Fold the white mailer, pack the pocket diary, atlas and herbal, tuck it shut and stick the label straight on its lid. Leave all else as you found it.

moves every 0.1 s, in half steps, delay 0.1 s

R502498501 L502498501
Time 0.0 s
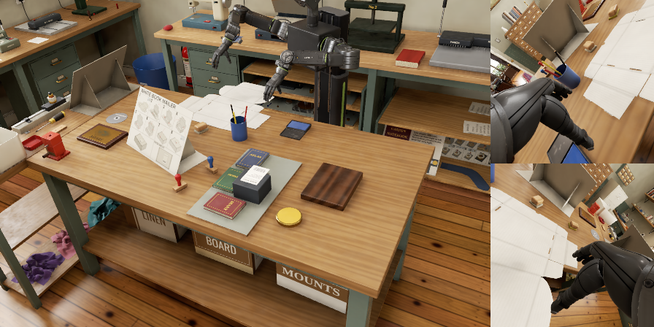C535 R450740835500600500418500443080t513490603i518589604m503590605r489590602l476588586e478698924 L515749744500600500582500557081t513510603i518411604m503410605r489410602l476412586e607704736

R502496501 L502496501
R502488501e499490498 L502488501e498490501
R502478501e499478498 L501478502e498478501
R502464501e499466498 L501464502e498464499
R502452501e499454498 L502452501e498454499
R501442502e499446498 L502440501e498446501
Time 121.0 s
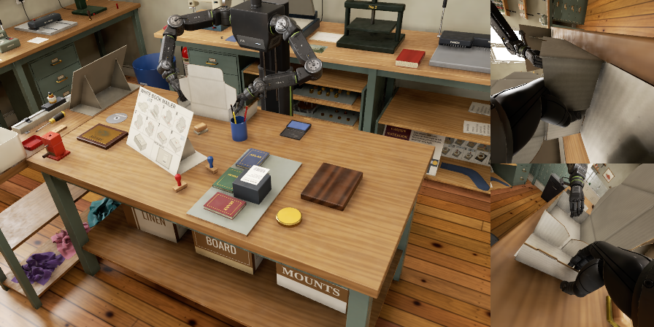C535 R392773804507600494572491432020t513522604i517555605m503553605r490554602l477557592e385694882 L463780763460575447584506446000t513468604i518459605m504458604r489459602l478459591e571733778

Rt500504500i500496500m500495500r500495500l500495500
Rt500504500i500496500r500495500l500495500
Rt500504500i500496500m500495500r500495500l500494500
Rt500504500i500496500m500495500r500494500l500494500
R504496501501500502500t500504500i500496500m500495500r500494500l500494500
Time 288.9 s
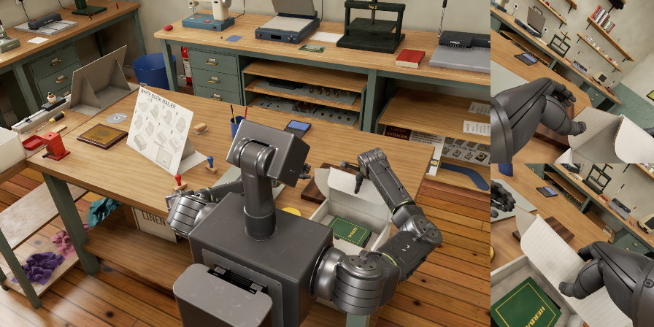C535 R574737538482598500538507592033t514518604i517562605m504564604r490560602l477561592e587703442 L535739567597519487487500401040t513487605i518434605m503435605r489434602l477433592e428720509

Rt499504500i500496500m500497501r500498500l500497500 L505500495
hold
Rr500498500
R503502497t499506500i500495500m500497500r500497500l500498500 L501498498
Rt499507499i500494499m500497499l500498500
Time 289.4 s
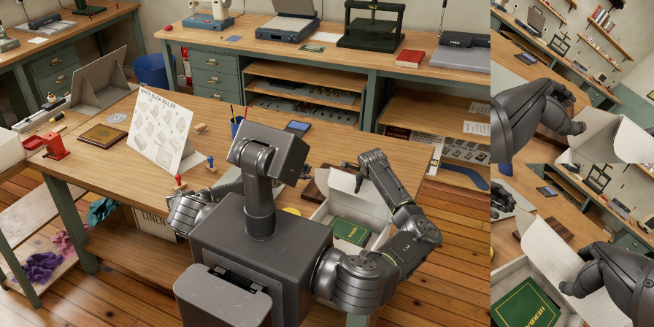C535 R574737538482598500538507592029t515519604i518561605m504560605r490557602l477558592e587703442 L536739567597519487487500401040t513487605i518434605m503435605r489434602l477433592e428720509

Rt499509498i500492499m500497499r500497500l500498500
Rt499510498i500491499m500497500l500498500
Rt499508498i500493499m500498500r500498500
Rt499505499i500494499l500498500
Rt499502500i500496499
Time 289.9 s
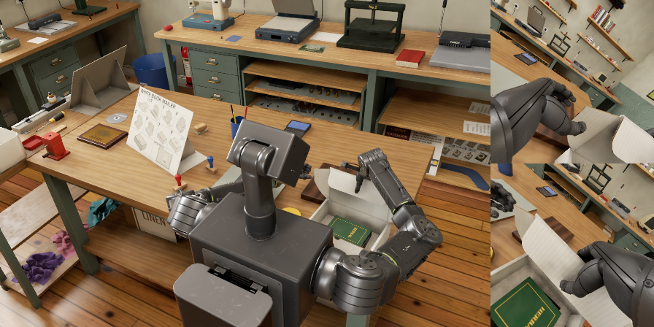C535 R575737538482598500538507592025t514521604i518559605m504557605r490554602l477555592e587703442 L536739567597519487487500401040t513487605i518434605m503435605r489434602l477433592e428720509

Rt499501500i500498500m499500500l501500500
R500500494498500501500t500501500i500501500m500501500r500501500l500501500
R499496490t500500499r500502500l500502500
R499488488t500499500i500502500m501502500r500503500l499503500
R496480486t499499500i500501500m500502500r500503500l500503500
R496472485499500502500t499499500i500502500m500503500r500503500l500504500e512480497
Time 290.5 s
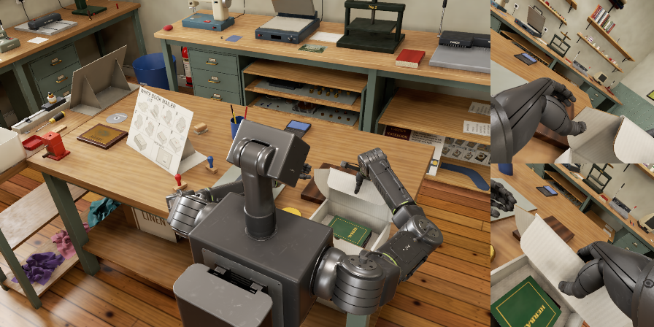C535 R574737537482598499538508592031t516517604i518563606m504560605r490556602l476557592e588703441 L535739567597519487487500401040t513487605i518434605m503435605r489434602l477433592e428720509

R494470485t497497500i500503500m500506500r500508500l500509500e512474499
R494468485t496497500i499502500m500505500r500506500e514470498
R495468487t495497500m500504500r500507500l500506500e511470503
R495470487498498501500i499498499m500501500r500503500e511470501
R495464489t496500500i500497499m500499500e511466501
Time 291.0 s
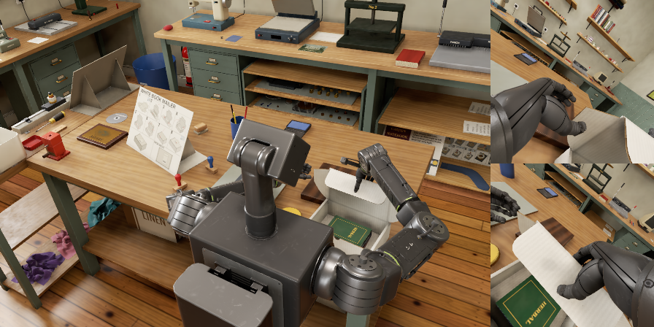C535 R573731535481598499539509592043t513511605i517568606m504567605r489565602l476567592e591698441 L536739567597519487487500401040t513487605i518434605m503435605r489434602l477433592e428720509

R496454491t498502500i500500499e511454503
R498440486504502501500t501507500i500498500r500497500l500497500e521448492
R504430474511506503500t502512499i500496500m500498500e535444474
R510430452525514508500t502514498i500493500m500497499r500501500l500501500e557456440
R515434424538522513500t501497500i500499500m499500500
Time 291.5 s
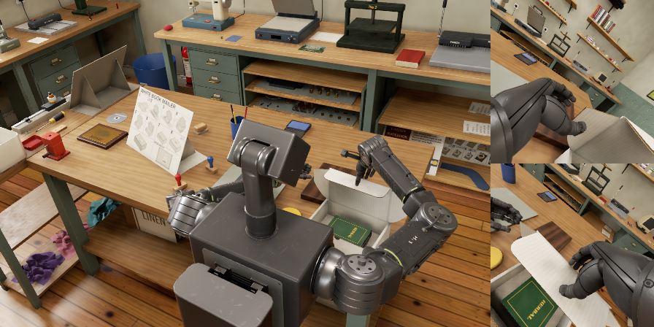C535 R573721533480598502540507592033t512519604i517565605m504565605r489563602l477565592e596689437 L536739567597519487487500401040t513487605i518434605m503435605r489434602l477433592e428720509

R520440402550530518500m500501500
R523446391557534520500
R532456394559536526500e551548356
R545474410557538528500
R558494429556538533500
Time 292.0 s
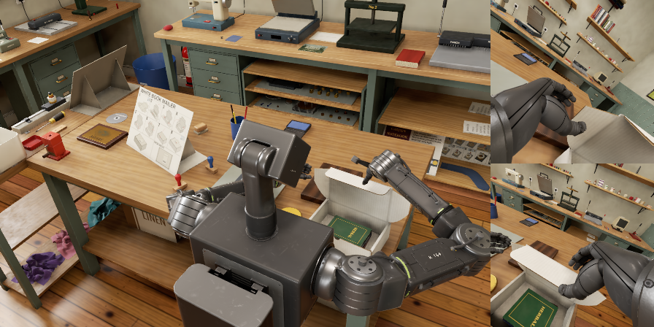C535 R577710516473588539559483579038t513514604i517565605m504565605r489566602l477568592e609694411 L536739567597519487487500401040t513487605i518434605m503435605r489434602l477433592e428720509

R570514444553538538500
R581534460550534543500
R593558476548532549500
R601578490544524550500
R604596502540518551500
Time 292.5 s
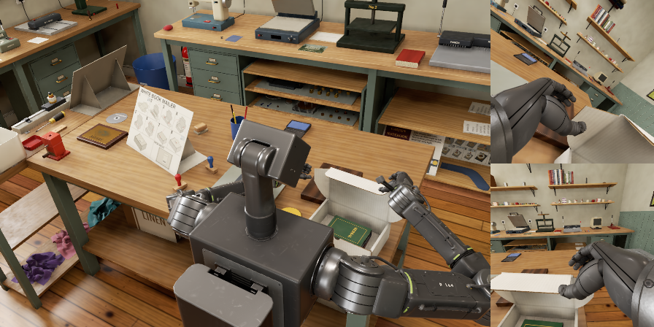C535 R592714509466560573581479555038t513514604i517565605m504565605r489566602l477568592e608706390 L536739567597519487487500401040t513487605i518434605m503435605r489434602l477433592e428720509

R601606509536510551500
R598612512532502550500
R587606510528498542500
R573590510524498535500
R552564507517500525500
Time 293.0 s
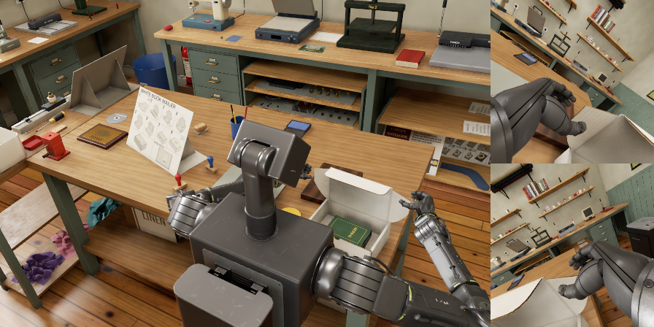C535 R610733511454528584587495549038t513514604i517565605m504565605r489566602l477568592e602718389 L536739567597519487487500401040t513487605i518434605m503435605r489434602l477433592e428720509

R530538503510500516500
hold
hold
hold
hold
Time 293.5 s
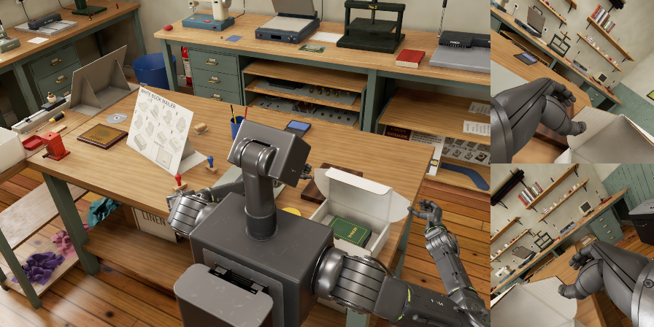C535 R616739512452519586587500549038t513514604i517565605m504565605r489566602l477568592e600721391 L536739567597519487487500401040t513487605i518434605m503435605r489434602l477433592e428720509

hold
hold
R498498499
R498498501
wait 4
R482498509500508500500t500505500i500496500m500495500r500495500l500495500 L519498503500504500500t500495500i500505500m500505500r500505500l500506500
R465498517500514500500 L539498506500508500500
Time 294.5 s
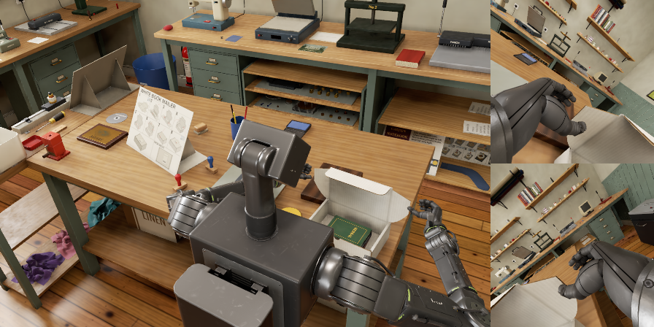C535 R616739512452519586587500549038t513514604i517565605m504565605r489566602l477568592e600721391 L536739567597519487487500401040t513487605i518435605m503435605r489434602l477433592e428720509

R457498524t500505500i500496500r500495500l500495500 L551498499i500505500m500505500r500505500l500505500
R460500523500510500500t500504500i500496500m500496500r500496500l500496500 L547498490t500496500i500504500m500504500r500504500l500503500
R473498515i500499500m500499500 L533498485t500494499m500502500r500503500
R483498506t500512497i500495499m500497499 Lt500499500m500502500r500501500
Rt500501500i501500500m499500500 Lt500495499i500503499m500502499r500501500
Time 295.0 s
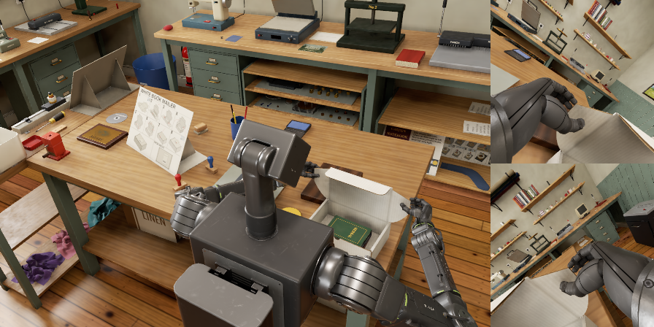C535 R609739517458519589590500543026t513521604i517559605m504559605r489559602l477560592e593730394 L544739566597519484483500401025t513479604i518442605m503441605r490441602l477440592e435720511

Rt500508498i500496499m500497499 Lt501488497i500507498m500504499
Rt499495501i500501501m500500501 Lt500501500i500500501m500499500
Ri500500501 Li500498501m500499501
Lt499507502i500496501
hold
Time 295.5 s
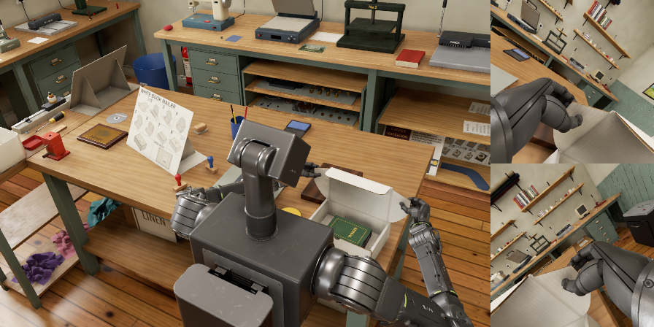C535 R609739517458519589591500543023t512522604i517558605m504558605r489559602l477560592e593730394 L545739566597519484483500401023t513478604i518443605m503442605r490441602l477440592e435720511

L496498499
hold
L496498499
hold
hold
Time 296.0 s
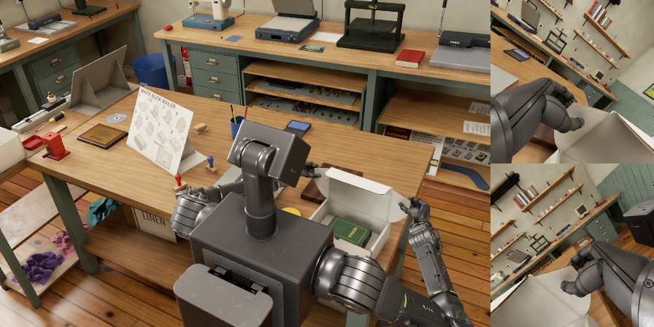C535 R609739517458519589591500543024t512521604i518558606m504558605r489559602l477560592e593730394 L544739566597519484483500401025t513480605i518442605m503442606r490441602l477440592e435720511

hold
Rt500504501i500494500m500495500r500495500l500495500 Lt500493500i500505500m500506500r500504500l500505500
hold
Rt500505500i500494500m500494500r500495500l500495500 Li500505500m500506500r500504500l500505500
Rt500506500i500494500m500494500r500495500l500494500 Lt500494500i500505500m500506500r500504500l500505500
Rt500506500i500494500m500494500r500495500l500494500 Lt500495500i500505500m500506500r500504500l500505500
Rt500505500i500493500m500494500r500495500l501494500 Lt500494500i500506500m500506500r500504500l500505500
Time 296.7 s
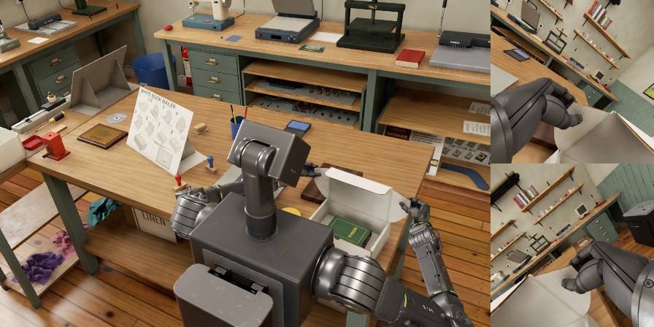C535 R609739517458519589590500543010t512527605i518550606m504550606r489552602l476553592e593730394 L544739566597519484483500401010t513472605i518449606m503450606r490447602l477447592e435720511

Rt500506500i500493500m500494500r500494500l501494500 Lt500494500i500506500m500506500r500505500l500505500
Rt500501499m500494499r500494500l501500500 Lt500497500i500506500m500503500l500505500
Rt501511496i499494497m500498498r500492500l500498499 Lt500496499i500503500m500502499r500506500l500506500
Rt502513495i499495497 L499498498t501484494i500506497m500505497r500509500l500506500
Rt502518495i500494498m500498499r500494499l500499500 Lt503472487i499512494m501507496r500508499
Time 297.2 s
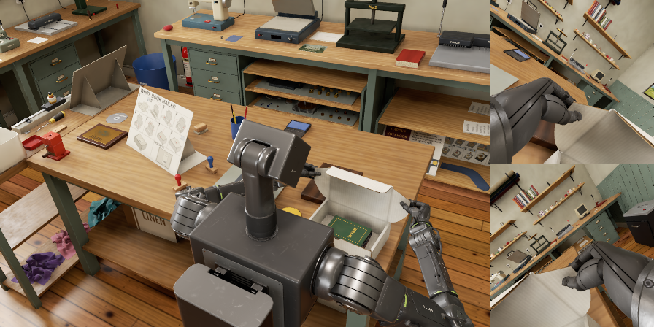C535 R609739517458519589590500543002t512528605i517543606m504543604r489543603l477548592e593730394 L544739566597519484483500401002t513469606i518455606m503455606r489453602l477454592e435720511

Rt502518495i500495498r501497499 Lt505466481i499515492m501509495r501505498
Rt502519494i500495498r501497498 Lm501509495r501507497l501502499
Rt502520493i499494497r501496498l500499500 Lt504467481i499515492m500510494
Rt502521492i499493497m500498499r501497498 Lt504468482m500510495r501506497l502502499
Rt502522492 Lr502507497
